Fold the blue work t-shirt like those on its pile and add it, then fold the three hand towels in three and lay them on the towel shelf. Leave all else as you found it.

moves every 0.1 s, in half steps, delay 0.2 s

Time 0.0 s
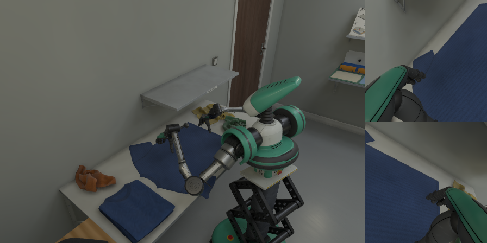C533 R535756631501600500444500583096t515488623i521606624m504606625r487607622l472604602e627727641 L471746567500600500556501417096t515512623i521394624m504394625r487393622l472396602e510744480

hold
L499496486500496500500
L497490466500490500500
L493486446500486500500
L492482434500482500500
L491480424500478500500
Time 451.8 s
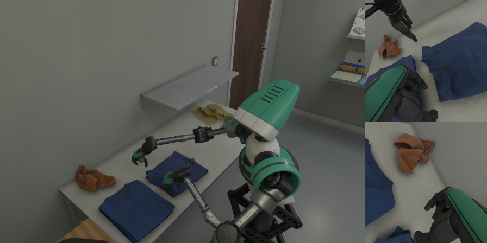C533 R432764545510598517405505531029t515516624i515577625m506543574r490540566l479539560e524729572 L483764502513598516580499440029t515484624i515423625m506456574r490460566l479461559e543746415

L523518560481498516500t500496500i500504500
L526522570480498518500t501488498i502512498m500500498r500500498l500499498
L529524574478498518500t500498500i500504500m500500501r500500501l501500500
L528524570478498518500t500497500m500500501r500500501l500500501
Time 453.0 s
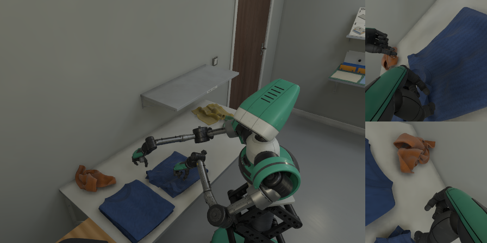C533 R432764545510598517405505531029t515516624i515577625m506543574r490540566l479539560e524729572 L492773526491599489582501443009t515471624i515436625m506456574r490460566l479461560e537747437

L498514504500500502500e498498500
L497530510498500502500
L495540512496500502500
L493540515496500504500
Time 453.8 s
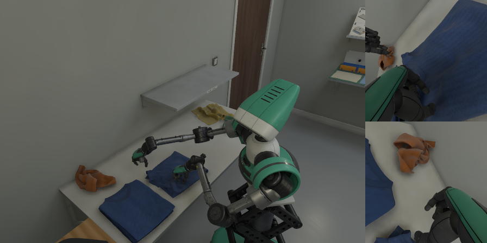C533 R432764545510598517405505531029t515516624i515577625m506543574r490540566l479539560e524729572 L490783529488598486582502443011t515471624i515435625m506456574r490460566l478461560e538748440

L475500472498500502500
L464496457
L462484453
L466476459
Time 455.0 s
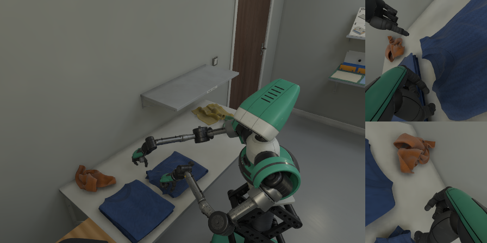C533 R432764545510598517405505531029t515516624i515577625m507543574r490540566l479539560e524729572 L473777506493599492582501443011t515471624i515435625m506456574r490460566l478461560e538743422

L514472481511502491500
L517468488509502491500
L518466494509504491500
L520466496509504491500
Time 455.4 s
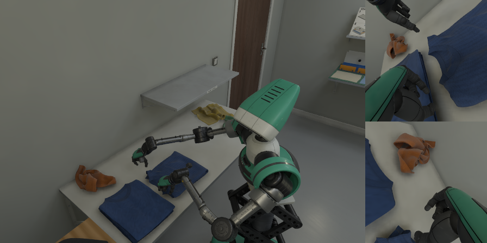C533 R432764545510598517405505531029t515516624i515577625m506543574r490540566l479539560e524729572 L473773501499600499582501442011t515471624i515435625m506456574r490460566l478461560e539743417

L520468500507502493500
L518474502506502495500
L510484503
L504494502
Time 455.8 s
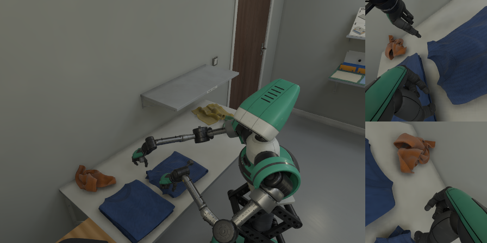C533 R432764545510598517405505531029t515516624i515577625m506543574r490540566l479539560e524729572 L478766500504600506580500440011t515471624i515435625m506456574r490460566l478461560e540742414

hold
hold
R507500505498496498500t500497500i500503500 L507502509500494502500t500503500i500497500
R513502511494490499500t500496500i500504500 L516504521498488504500t500509500i500491500
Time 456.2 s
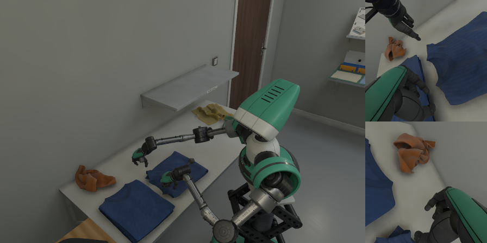C533 R432764545510598517405505531029t515516624i515577625m506543574r490540566l479539560e524729572 L479764501505600507580500440011t515471624i515435625m506456574r490460566l478461560e540741414

R518504517490484497500 L523508530499484508500t500514500i500486500
R518508520488482495500 L525510534499482510500t500515500i500485500
R518514519486480495500 L525520534499480512500
R518520517485478493500 L525526532501478514500
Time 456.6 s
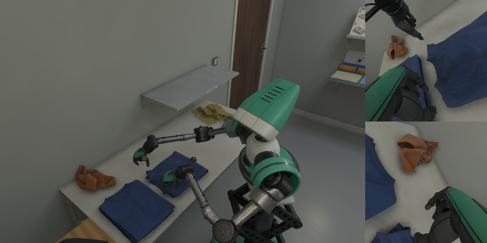C533 R434765547511598514403507524034t515513624i515581625m506543574r490540566l479539560e526731576 L481765504502600507584502446023t515479624i515427625m506456574r490460566l478461560e540743416

R515526515485476493500 L523534528501476514500e512524521
R513530513485476493500 L518538524499476512500
R509538509488480495500 L514544517499480510500
R507546505490486497500 L509548509499486508500
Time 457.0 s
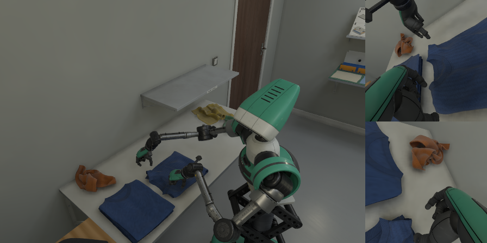C533 R437769550513599506401513508034t515513624i515581625m507543574r490540566l479539560e530734583 L486770511491599507591511460037t515489624i515417625m506457574r490460566l478461560e543748420

R504556502 L504552504
R502564500 L502554500500498502500
R502564498500500498500 L502552500
R502554500 L500544500
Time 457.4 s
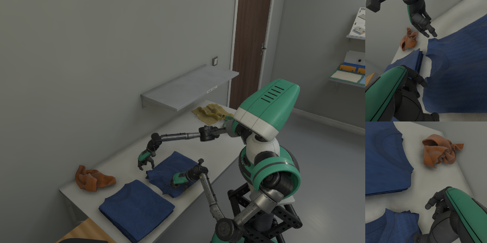C533 R439778551515599501401515496034t515513624i515581625m506543574r490540566l479539560e534737585 L488780513485599505594516469038t515489624i515417625m506457574r490460566l478461560e546753424

R502530500 L500526500
R500510502
hold
R500500500
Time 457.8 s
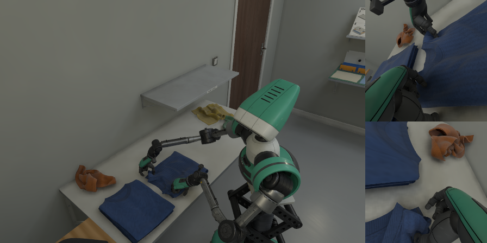C533 R439789551516599500401516496035t515513624i515581625m507543574r490540566l479539560e535740583 L488789513485599505594516470038t515489624i515417625m506457574r490460566l478461560e549755423

L500500500
Li499500500
hold
Ri500501500
Rt501499500
hold
hold
Li501500500
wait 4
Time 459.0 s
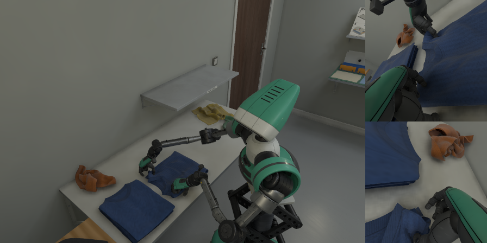C533 R439789551516599500401516496035t515512624i515581625m506543574r490540566l479539560e535740583 L488789513485599505594516470038t515490624i515417625m506457574r490460566l478461560e549755423

Rt500501500
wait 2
R502502500t500505500i500495500 L498500500t500495500i500505500
R504502500 L496500502
R506502501i500495500 L494500503t500495500i500505500
R506500501t500504500i500495500 L494500503t500496500i500505500
R504500502t500504500i500495500 L494500501t500496500i500505500
R504502500t500504500i500495500 L494500501i500505500
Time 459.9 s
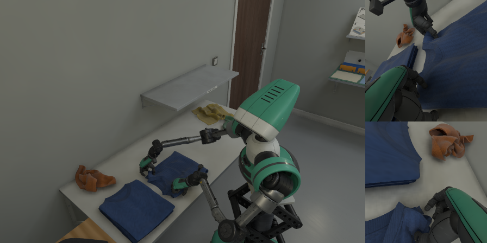C533 R440789551516599500401516496029t515516624i515576625m507543574r490540566l479539560e535740583 L487789514485599505594516470031t515485624i515421625m506457574r490460566l478461560e549755424

R506502499t500504500i500495500 L494500501t500497500i500505500
Rt500505500i500495500 L496500502t500496500i500505500
R506500499i500495500 L496500502i500505500
R506502499t500505500i500495500 L494500503t500496500i500505500
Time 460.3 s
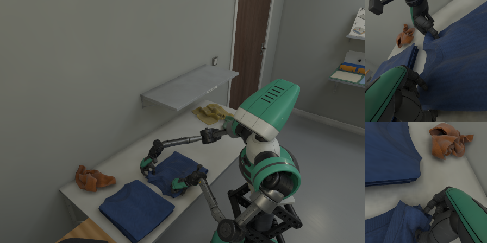C533 R441789551516599500401516496022t515520624i515570625m507543574r490540566l479539560e536741584 L486789514485599505594516470024t515481624i515427625m506457574r490460566l478461560e548755424

R506502501t500505500i500495500 L494500503t500496500i500505500e492494501
R504502502t500505500i500495500 L494500503i500505500
R504502500t500505500i501495500 L494502501t500496500i500506500
R506502499t500505500i501494500 L494500503t500496500i500506500
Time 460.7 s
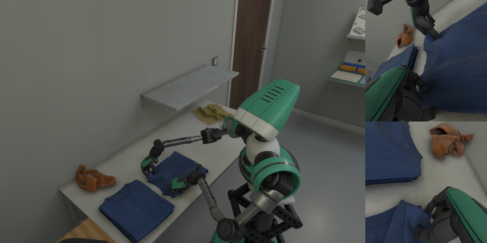C533 R442789551516599500401516496015t515524625i515565626m507543574r490540566l479539560e537741585 L485789514485599505594516470018t515477624i515432626m506457574r490460566l478461560e547754425

R506502501t500506500i501494500 L494500503t500496500i501506500
R504504502t500506500i500494500 Lt500496500i501507500
Rt500506500i501493500 L496502500t500495500i501507500
R502504500t500507499i501493499 Lt500495500i501508499
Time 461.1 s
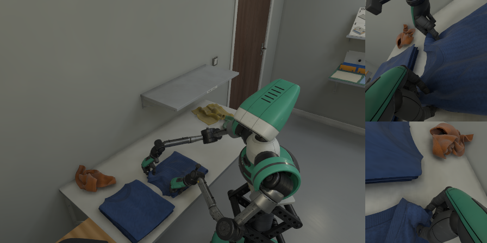C533 R443789551516599500401516496008t515528625i516559626m507543574r490540566l479539560e537741586 L484789515485599505594516470011t515473624i516437626m506457574r490460566l478461560e546754425

Rt499508499i501492498 Lt500495500i501509499
Rt500504499i501492498 Lt500494500i501508499
Lt500494500i501508499
Rt500502499 Lt500493499
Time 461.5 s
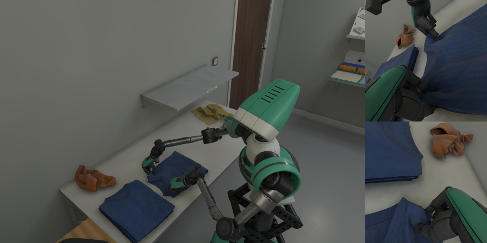C533 R443789551516599500401516496002t515532625i516553626m507543574r490540566l479539560e538741586 L483789515485599505594516470005t515469625i516443627m506457574r490460566l478461560e546754426

Rt500504499i500499500 Lt500492499i500503499
Rt501515496i502489496m500500499r500500499l500500499 Lt500492499i500503499
Rt502525491i504479490m500500497r500500497l500500497 Lt500497499i500505499
Rt504532487i506472485 Lt501487495i503517494m500500499r500500499l501500498
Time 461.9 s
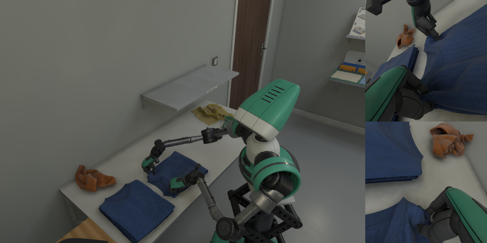C533 R443789551516599500401516496000t515532625i517550625m507543574r490540566l479539559e538741586 L483789515485599505594516470000t515465625i516444627m506457574r490460566l478461560e546754426

Rt503533487m500500497r500500497 Lt503476490i505528488m500500497r500500497l501500497
Rm500500497r500500497l501501498 Lt504469487i507532484
Ri506472485m500500497l501501498 Lt503468486i506530484m500500497r500500497l501500497
Rm500500497r500500497l501501498 Lm500500497r500500497
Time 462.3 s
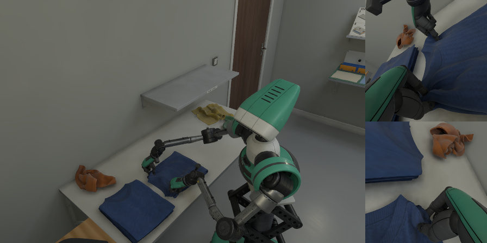C533 R443789551516599500401516496000t515534625i517550625m507543570r490540562l479539557e538741586 L483789515485599505594516470000t516465625i517449626m506457572r490460564l479461558e546754426

Rm500500497r500500497l500500498 Lm500500497l500500498
Rm500500497l500500498 Lm500500497r500500497l500500498
Rm500500497r500501498l500500498 Lm500500497l500500498
Rr500501498l500501498 Lm500500497r500499497l500499498
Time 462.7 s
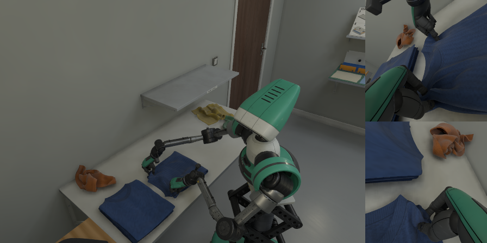C533 R443789551516599500401516496000t515535625i517551625m507544566r490540559l479540554e538741586 L483789515485599505594516470000t516464625i517448626m506456569r490460561l479461555e546754426

Rm500501498 Lm500500497l500499498
Rr499501499 Lm500500497
Rm500501499l500501499 Lm500499498r499499498l500499498
Rr500501499
Rr500502499 Lm500499499l500499499
Lr500498499
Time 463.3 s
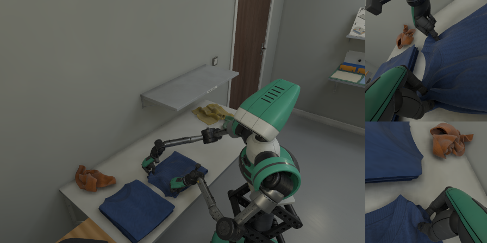C533 R443789551516599500401516496000t515535625i517551625m507545563r490541557l478542551e538741586 L483789515485599505594516469000t516464625i517448626m506456563r490459557l478459551e546754426

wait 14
R500500502500500502500e503496508 L500498500
R503478508497500508500e512494523 L504476504494500501500
R505452514491500513500e521492536 L509452509490500501500
R507436515489500517500 L513436513486500503500
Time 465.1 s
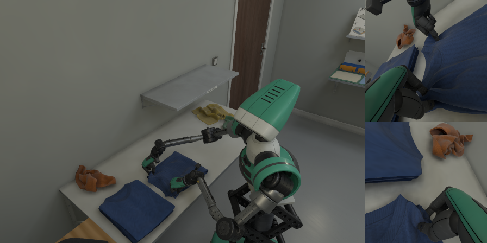C533 R443788551515599500401515496000t515535625i517551625m507545563r490543556l478542551e538741586 L483788515485599505594516470000t516464625i517448626m506455563r490457556l478459551e546754425

R509436513489500515500 L513436511486500503500
R507458509493500509500 L508458505
hold
hold
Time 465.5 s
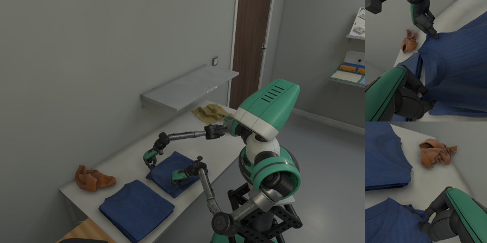C533 R445776554504600493400504496000t515535625i517551625m507545563r490543556l478542551e543739594 L486776517483598496594515468000t516464625i517448626m506455563r490457556l478459551e542751430

R500502498500500500500
hold
hold
hold
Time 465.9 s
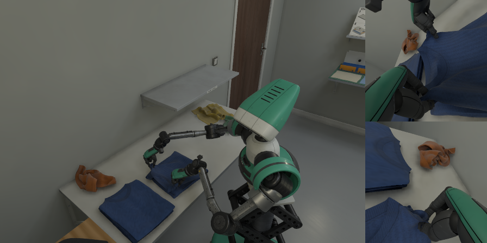C533 R445776554504600492400504496000t515535625i517551625m507545563r490543556l478542551e543739595 L486776516483598496594515468000t516464625i517448626m506455563r490457556l478459551e541750430

hold
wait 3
R498508498502500500500 L500508498502498498500
R498518496504500498500 L498520496504498496500
R495528492506500495500 L495530494506500495500
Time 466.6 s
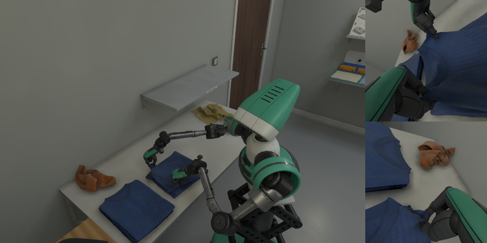C533 R445776554504600493400504496000t515535625i517551625m507545563r490543556l478542551e544739595 L486776517483598496594515468000t516464625i517448626m506455563r490457556l478459551e541750430

R495534490506500495500 L493532493506500495500
R495536490508500495500 L493534493506500495500
R495536490507500493500 L493536493508500495500
R495530492506500495500 L495532492508500495500
